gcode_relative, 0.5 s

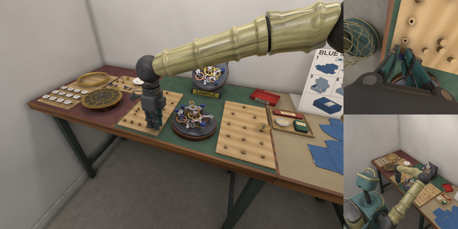R 597 166 34, 0 -1 -100, 98 -20 0, 16. Base. Camera 135 15 452, 78 14 -61, 17 -99 0

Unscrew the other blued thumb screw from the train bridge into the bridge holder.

G91 G1 X0.4 Y-0.2 Z0.8 A0.0 B0.0 C0.0 S31.3
